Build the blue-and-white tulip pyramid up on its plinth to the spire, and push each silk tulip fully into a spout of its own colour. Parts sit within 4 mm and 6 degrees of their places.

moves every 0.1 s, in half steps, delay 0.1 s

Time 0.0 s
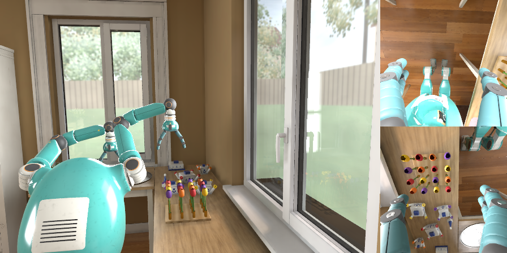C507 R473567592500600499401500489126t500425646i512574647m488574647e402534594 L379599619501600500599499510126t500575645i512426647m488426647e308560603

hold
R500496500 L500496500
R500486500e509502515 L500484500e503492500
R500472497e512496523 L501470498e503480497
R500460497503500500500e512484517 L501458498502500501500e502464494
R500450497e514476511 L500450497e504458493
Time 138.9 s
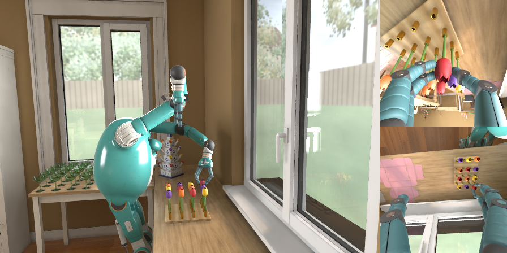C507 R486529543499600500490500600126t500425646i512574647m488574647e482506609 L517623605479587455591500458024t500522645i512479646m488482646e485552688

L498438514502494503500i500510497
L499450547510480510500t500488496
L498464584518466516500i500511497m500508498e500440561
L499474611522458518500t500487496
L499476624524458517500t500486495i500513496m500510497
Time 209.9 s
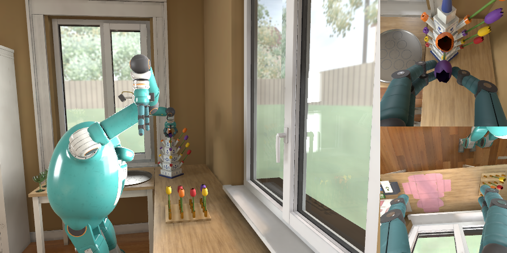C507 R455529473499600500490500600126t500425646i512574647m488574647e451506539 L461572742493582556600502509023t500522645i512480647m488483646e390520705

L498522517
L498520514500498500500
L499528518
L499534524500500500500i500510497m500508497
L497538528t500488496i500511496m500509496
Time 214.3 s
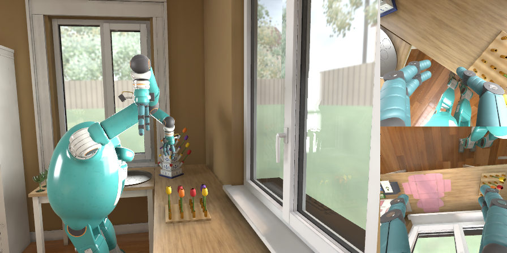C507 R455529473499600500490500600126t500425646i512574647m488574647e451506539 L465594646497597524553522418046t500532645i512469646m488469647e422514687

L507532371485538507500e566510432
L507534371485540504500e563518429
L507536374484540502500e558526428
L507538377484542502500e555532428
L507538384486542501500e546534430
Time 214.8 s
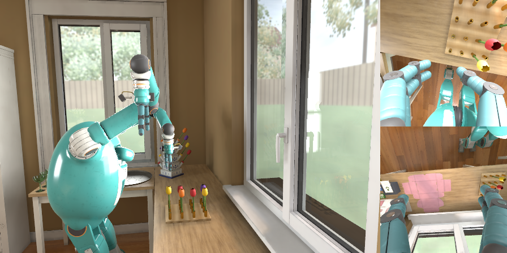C507 R455529473499600500490500600126t500425646i512574647m488574647e451506539 L467603610498599512517512402046t500532645i512469646m488469647e440519668

L504542397486540501500e538538436
L503534423487532500500
L501530456492522499500
L501518482494512499500
hold
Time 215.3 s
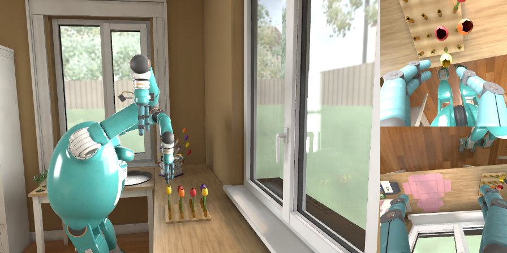C507 R455529473499600500490500600126t500425646i512574647m488574647e451506539 L468613586500600501485501401046t500532645i512469646m488469647e450527652

hold
hold
L500500500
hold
L500500500500494500500
L500498500500486500500
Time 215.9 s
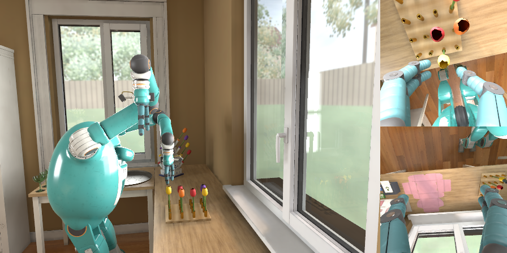C507 R455529473499600500490500600126t500425646i512574647m488574647e451506539 L468614585500600500483500402046t500532645i512469646m488469647e450528652

L500498500502478499500
L500500500502472499500
L498504501500474500500
L500506500500478500500
L500506500500486500500
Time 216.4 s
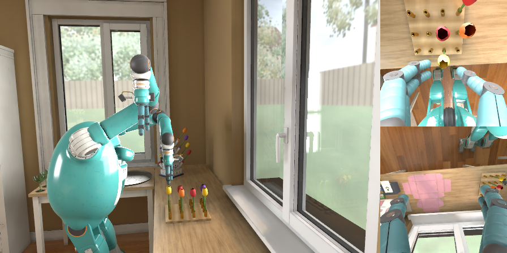C507 R455529473499600500490500600126t500425646i512574647m488574647e451506539 L468614585500600500503500400046t500532645i512469646m488469647e450528652

hold
hold
hold
L497518500
L496536501
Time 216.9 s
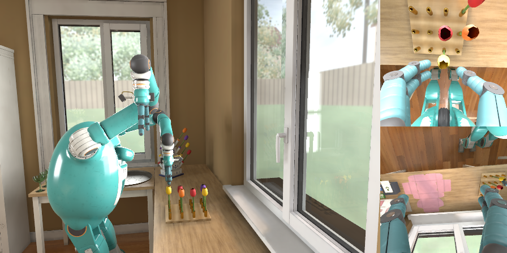C507 R455529473500600500490500600126t500425646i512574647m488574647e451506539 L468615585500600500509500400046t500532645i512469646m488469647e450528652

L496544501
L497544500t500497500i500503500m500503500
L500538500i500502500m500503499
L500530500i500503500m500503500
L500516500t500496500i500504500m500505500
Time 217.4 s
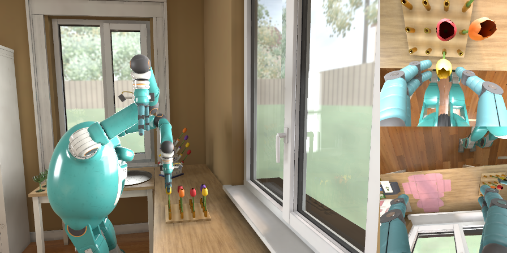C507 R455529473499600500490500600126t500425646i512574647m488574647e451506539 L467626585500600500509500400042t500530645i512471646m488471646e452534651

L500506500t500496500i500504500
Lt500496500i500504500m500505500
Lt500496500i500504500m500505500
Lt500496500i500504500m500505500
Lt500496500i500504500m500505500
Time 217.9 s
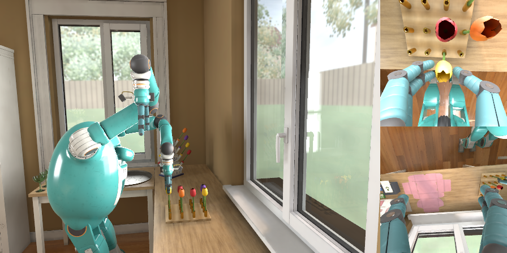C507 R455529473500600500490500600126t500425646i512574647m488574647e451506539 L467627585500600500509500400031t500525645i512476646m488478647e452536650

Lt500496500i500504500m500505500
Lt500501500i500504500m500502500
Lt500499500i500499500
Lt500494498i500503499m500505498
Lt500486496i500507498m500509497
L500496500t500483493i500512496m500512495
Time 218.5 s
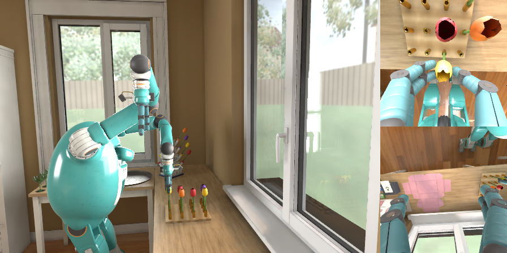C507 R455529473499600500490500600126t500425646i512574647m488574647e451506539 L467627585500600500509500400025t500522645i512479646m488481647e452536650

L500474500t500485494m500512496
L500452500t500485495i500513496m500513496
L500442503500496500500e489458509
L497444512503492500500
L499456544507476499500
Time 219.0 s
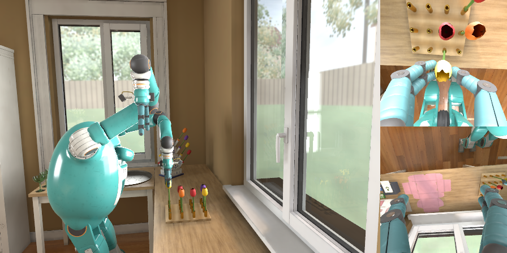C507 R455529473500600500490500600126t500425646i512574647m488574647e451506539 L467617586500600500511500401023t500521645i512480646m488482646e450530652

L499468575512458498500
L496472603514450499500
L497468618516448498500
L496468623515450496500e449464571
L495468622515452493500
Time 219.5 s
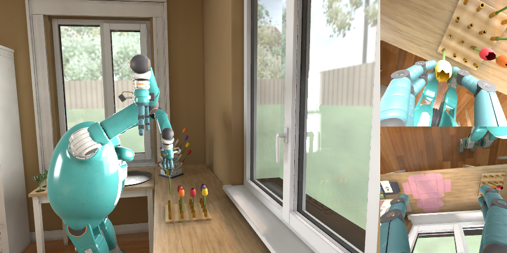C507 R455529473499600500490500600126t500425646i512574647m488574647e451506539 L466608611499599512550511414023t500521645i512480646m488482646e442521665

L495468622515454493500
L496468623515456493500
L495470625515456493500
L496468623515456490500e434486552
L496468623516456488500e432484547
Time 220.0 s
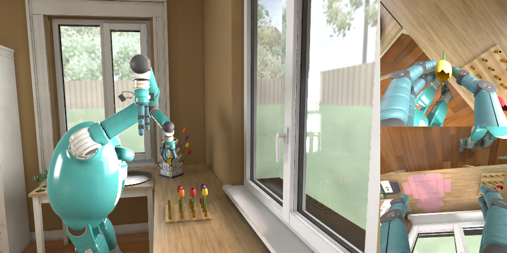C507 R455529473499600500490500600126t500425646i512574647m488574647e451506539 L465599645498597525582516445023t500521645i512480646m488482646e425515684

L495470622516458488500
L495472622516458488500
L496470623514458486500
L496472623516458485500
L496474623516458485500
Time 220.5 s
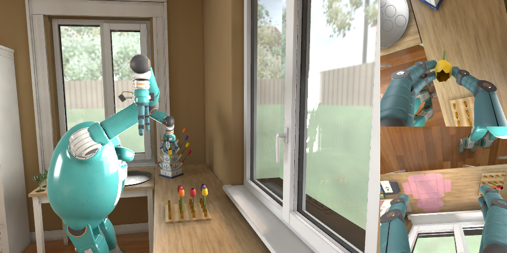C507 R455529473499600500490500600126t500425646i512574647m488574647e451506539 L464591680498593537598509484023t500521645i512480646m488482646e407514697

L496474623516458482500e452504520
L496476623515458480500
L496478623517458479500
L493484623518458478500
L496488616517460476500
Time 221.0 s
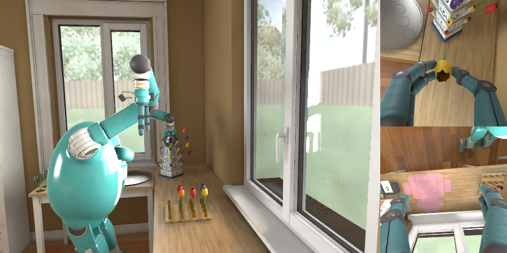C507 R455529473499600500490500600126t500425646i512574647m488574647e451506539 L462584714496587549596490525023t500521645i512480646m488482646e394517703

L497494602515464478500
L497504574512472483500
L499510547508482488500
L500508523505492493500
L499504506
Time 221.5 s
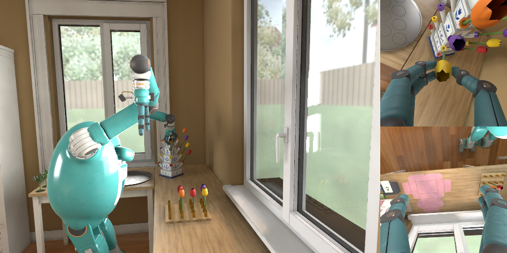C507 R455529473499600500490500600126t500425646i512574647m488574647e451506539 L462584736496582557584472547023t500521645i512480646m488482646e391520705

hold
hold
L499514511498500501500
L497528522497498502500
L497528522
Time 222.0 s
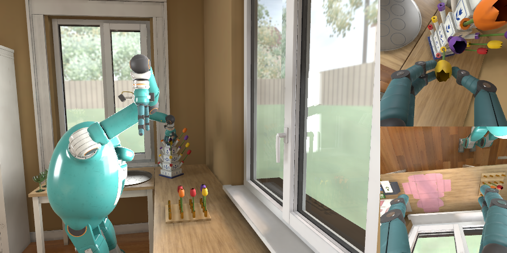C507 R455529473500600500490500600126t500425646i512574647m488574647e451506539 L461586738495582556584472547023t500521645i512480646m488482646e391521705

L498522517498500501500e504498499
L498520514
L500522513
L499528518
L497534525
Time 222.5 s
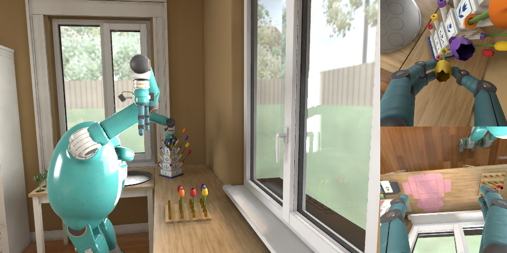C507 R455529473500600500490500600126t500425646i512574647m488574647e451506539 L461593742495583555584473548023t500521645i512480646m488482646e393522705

L497538528
L497536525
L497524518
hold
hold
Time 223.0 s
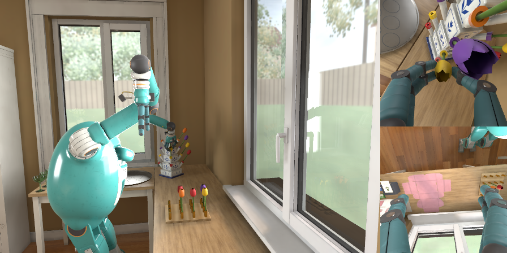C507 R455529473499600500490500600126t500425646i512574647m488574647e451506539 L461600747494583555584474548023t500521645i512480646m488482646e395524705

hold
L500504503
L499506506t500488496i500509498m500509497
Lt500496499i500503499m500503499
L500504503t500501500i500499500m500499500
L498502501t500502500i500498500m500498500
L498500501t500503500i500497500m500497500
L499490496t500504500i500496500m500496500
L500478484t500510500i500490500m500488500
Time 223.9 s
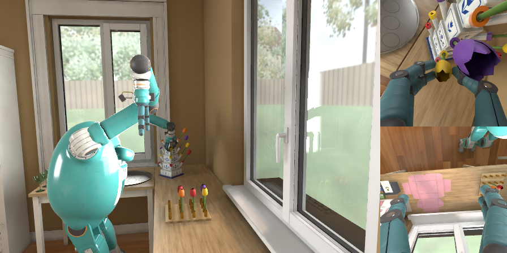C507 R455529473499600500490500600126t500425646i512574647m488574647e451506539 L460600747494583555584474548027t500523645i512478646m488480646e395524705

L502468470498502501500t500508500i500492500m500490500
L505464455497504502500
L511478424491512507500
L517498397486520511500
L519508380484522512500e524484488
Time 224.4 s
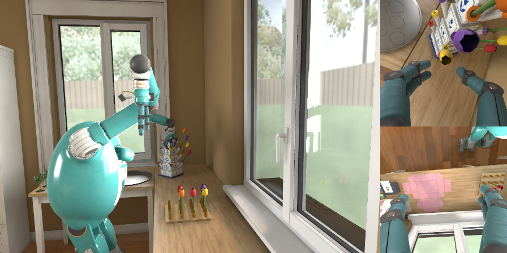C507 R455529473500600500490500600126t500425646i512574647m488574647e451506539 L462593736495585553586477545046t500532645i512469646m488469647e393522705

L518508375483522511500e530480483
L520508374485520510500
L520508374486520508500
L520514374486520508500
L520510374485520507500
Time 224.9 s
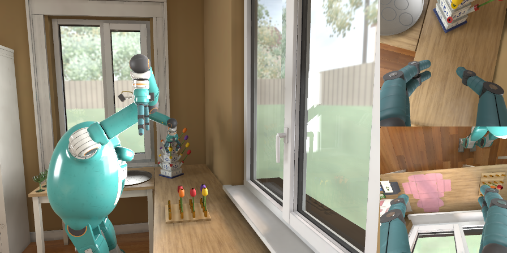C507 R455529473500600500490500600126t500425646i512574647m488574647e451506539 L467595702496591542596491528046t500532645i512469646m488469647e402518700

L520510374485520507500e555486466
L520510374485520507500
L520510374487520506500
L520512374487520506500
L520514374485520504500
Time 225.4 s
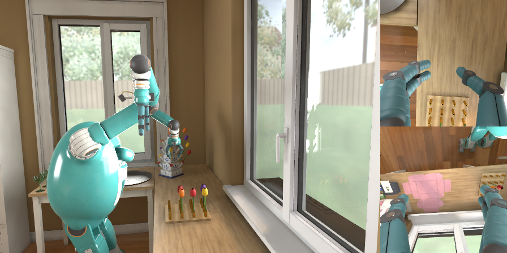C507 R455529473499600500490500600126t500425646i512574647m488574647e451506539 L472598667497595531600500510046t500532645i512469646m488469647e418516691

L520512374485522504500e559500445
L518512375485522504500e558502438
L520514374487522503500e557508437
L520516374486522501500e554514433
L518520375487522503500
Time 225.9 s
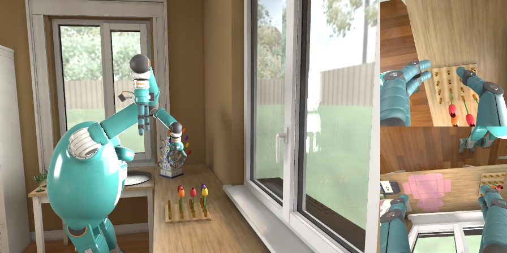C507 R455529473500600500490500600126t500425646i512574647m488574647e451506539 L477602631498598519599504489046t500532645i512469646m488469647e435517675

L519518377486522501500
L518524378486524501500
L517526387484524500500
L515528401484522500500
L512530429489518499500
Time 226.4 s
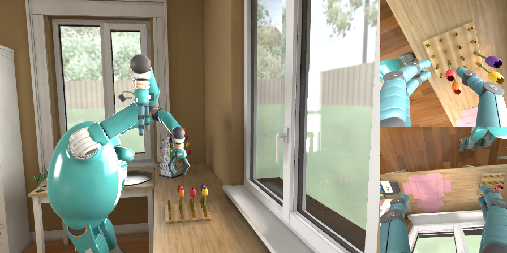C507 R455529473499600500490500600126t500425646i512574647m488574647e451506539 L482608598499600506594503467046t500532645i512469646m488469647e448524655

L508528455492512499500
L503518482494506499500
hold
hold
L500502500
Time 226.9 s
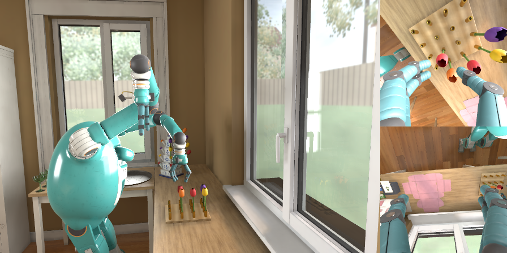C507 R455529473499600500490500600126t500425646i512574647m488574647e451506539 L484613586500600500591500458046t500532645i512469646m488469647e451530649

L500504500
L497520500
L496538501e505512493
L497550500
L499550498t500497500i500503500m500503500
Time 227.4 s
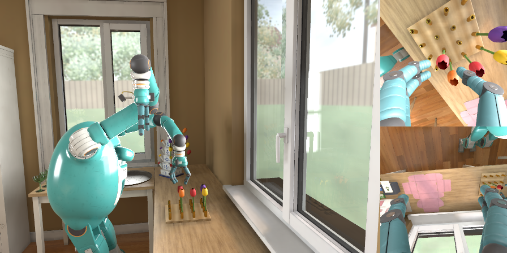C507 R455529473499600500490500600126t500425646i512574647m488574647e451506539 L484618586500600500591500458046t500532645i512469646m488469647e452532648

L499544498t500496500i500502500
L500534500t500497500i500502500m500503500
L500518500t500495500i500504500m500505500
Lt500495500i500504500m500505500
Lt500495500i500504500m500505500
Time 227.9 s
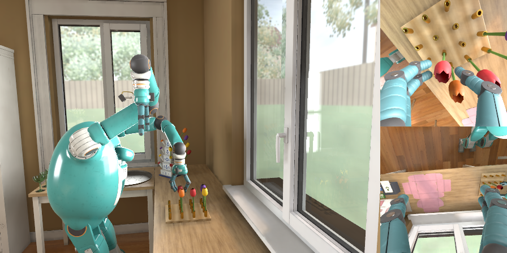C507 R455529473500600500490500600126t500425646i512574647m488574647e451506539 L483628586500600500591500458040t500529645i512471646m488472647e453537647

Lt500495500i500504500m500505500
Lt500495500i500504500m500505500
Lt500495500i500504500m500505500
Lt500495500i500504500m500505500
Lt500499500i500500501m500501500
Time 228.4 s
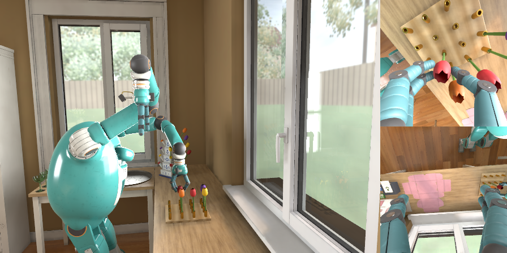C507 R455529473499600500490500600126t500425646i512574647m488574647e451506539 L483628586500600500591500458026t500521646i512477647m488479647e453537647

Lt500493497i500504499m500505498
Lt500487495i500509497m500510496
Lt500484493i500513495m500513495
L500496500t500485494i500512496
L500474500t500485494i500512496m500512496
L498450501
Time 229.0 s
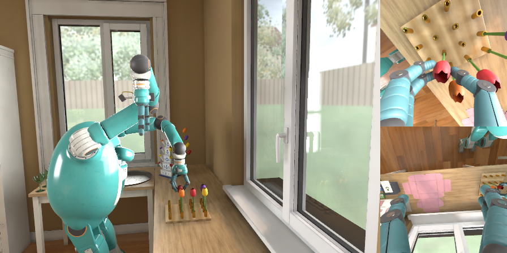C507 R455529473499600500490500600126t500425646i512574647m488574647e451506539 L483627586500600500591500458023t500519645i512478646m488480646e453537647

L497442510503498500500
L497444522506492501500
L491460559510484500500
L485474597514476499500
L482480619517472499500
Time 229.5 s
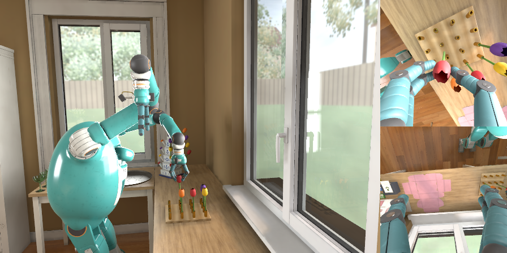C507 R455529473499600500490500600126t500425646i512574647m488574647e451506539 L482614596500600505594502466023t500519645i512478646m488480646e450528652

L480480626517472499500e461466570
L482480627516474498500e455468569
L482480627516476498500e450474568
L480482629516476498500e447480568
L480484629516476498500e444484565
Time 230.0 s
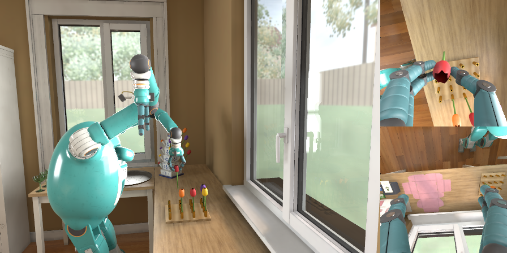C507 R455529473500600500490500600126t500425646i512574647m488574647e451506539 L477608631499598520600502491023t500519645i512478646m488481646e438520671

L482484627515476496500e443488561
L483480629516476495500e438488557
L480484629516478495500e437494553
L480484629515478493500e436496548
L482486627515478493500
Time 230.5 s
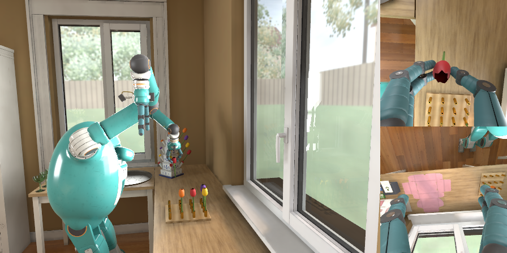C507 R455529473500600500490500600126t500425646i512574647m488574647e451506539 L471604667498594533599497513023t500519645i512478646m488481646e422517688

L482486627515478493500
L482486627517478492500
L480488629517478492500
L480490629517478489500
L482494627517478489500e455506521
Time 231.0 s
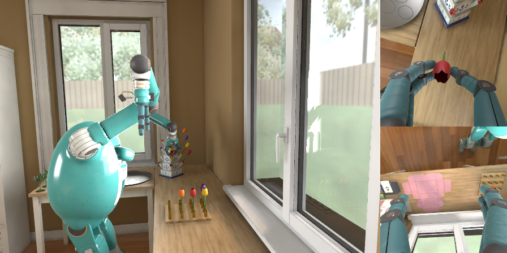C507 R455529473499600500490500600126t500425646i512574647m488574647e451506539 L466600703497589545593487533023t500519645i512478646m488481646e405519699

L484500621517478489500e466506515
L487502608516480488500e476510512
L488510581512484490500
L492514555509490493500
L496512527
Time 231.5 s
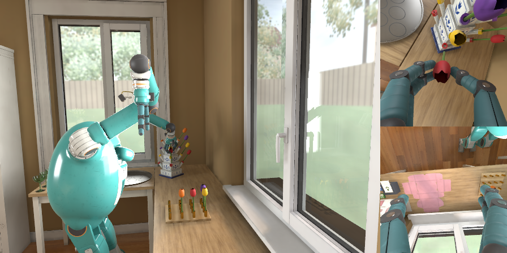C507 R455529473500600500490500600126t500425646i512574647m488574647e451506539 L462601731496583556584473546023t500519645i512478646m488481646e396521704

L501504507
hold
hold
L500512513498498504500
L497522525497496505500e514516502
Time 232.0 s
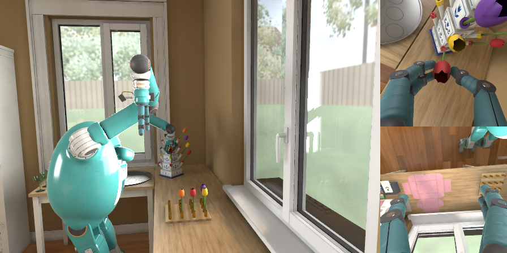C507 R455529473500600500490500600126t500425646i512574647m488574647e451506539 L462602734496582557584472547023t500519645i512478646m488481646e396522704

L499526524e508518504
L498522520498498501500
L500518516
L500522516
L499530518
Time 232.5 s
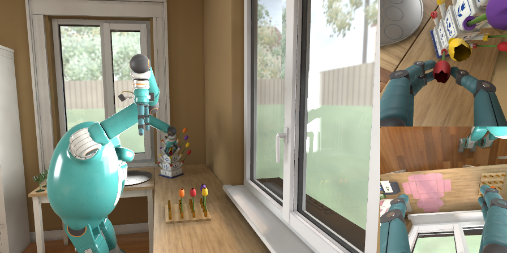C507 R455529473500600500490500600126t500425646i512574647m488574647e451506539 L461609739493583555583475549023t500519645i512478646m488481646e399525704

L499534524
L496540527
L496538527
L495524519
hold
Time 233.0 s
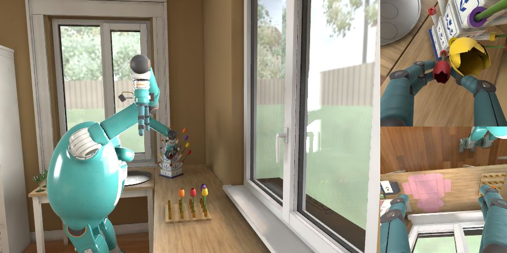C507 R455529473499600500490500600126t500425646i512574647m488574647e451506539 L461616745493583555583475549023t500519645i512478646m488481646e402529704

hold
hold
L498506504
L499508506t500489496i500510497m500509498
L498506504t500496499i500503499m500503499
L498502501t500501500i500499500m500499500
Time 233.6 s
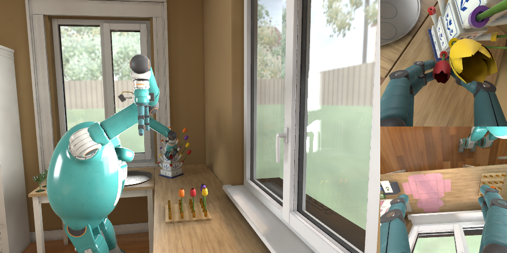C507 R455529473499600500490500600126t500425646i512574647m488574647e451506539 L461617745493583555583474549024t500520645i512478646m488480646e402529704

L498500501t500502500i500498500m500498500
L499498498t500503500i500497500m500497500
L499488493t500504500i500496500m500496500
L500478484t500511500i500492500m500490500
L503466472t500509500i500494500m500492500
L505460458498498497500
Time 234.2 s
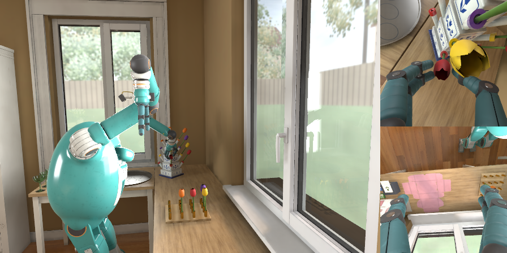C507 R455529473499600500490500600126t500425646i512574647m488574647e451506539 L461615744493583555583474549034t500525645i512473646m488475646e401528704

L511464430492494486500
L515474403487490477500
L520480387486488476500e492480496
L520484381485486478500
L521486376487488480500
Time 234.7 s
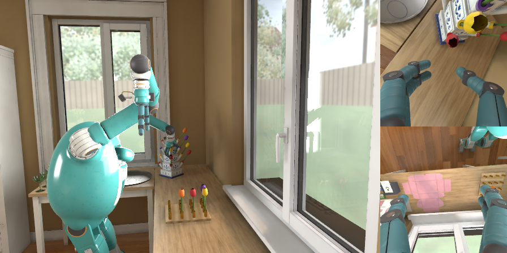C507 R455529473499600500490500600126t500425646i512574647m488574647e451506539 L464606722502588548576467557046t500532645i512469646m488469646e396524704

L519490377485488481500
L522488377484488480500
L522490377485488481500e535486483
L522494377483490483500e545488477
L522494377483490483500e547486473
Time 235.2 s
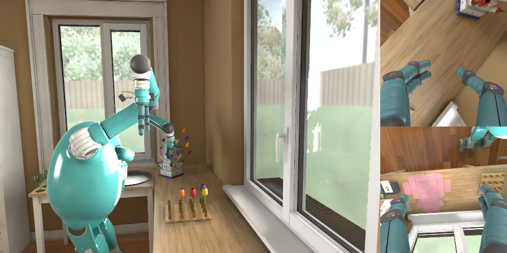C507 R455529473499600500490500600126t500425646i512574647m488574647e451506539 L470603687514592537561463570046t500532645i512469646m488469646e403521701

L522498377483488485500
L524496376482488484500
L521504376483488485500
L524502376482488484500e563498454
L524504376482490484500e563496447
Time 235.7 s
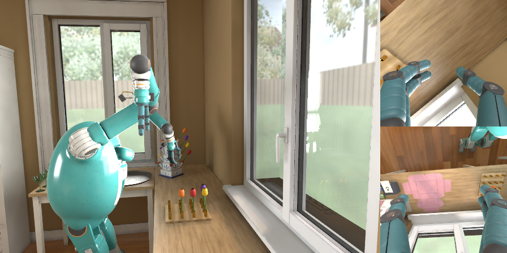C507 R455529473499600500490500600126t500425646i512574647m488574647e451506539 L477602653524594525548466581046t500532645i512469646m488469646e418519692

L523506379482490484500e563502442
L525506378480488485500e561508438
L523512379480488488500e562516433
L525514378479488486500e557518431
L525518378479488486500e555526428
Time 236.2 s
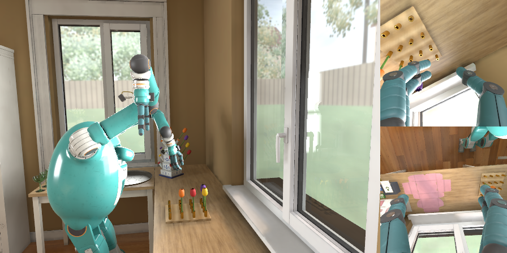C507 R455529473500600500490500600126t500425646i512574647m488574647e451506539 L483604619535593512534475591046t500532645i512469646m488469646e436520675

L525520380477488487500e551530426
L526522382477490487500e544534427
L526530392477490488500e541572442
L526530405478490489500e532620467
L523534436483492491500e519624482
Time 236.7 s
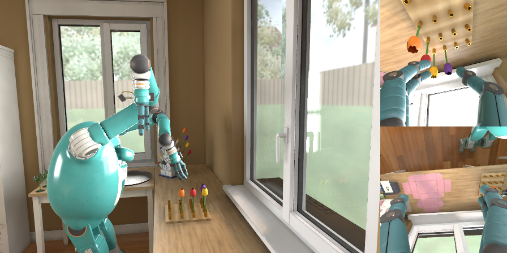C507 R455529473500600500490500600126t500425646i512574647m488574647e451506539 L491610586545589498522491597046t500532645i512469646m488469646e450531655

L520528464488494494500e505588491
L510516484e500544497
L502508496499500498500
L500500500499500498500
hold
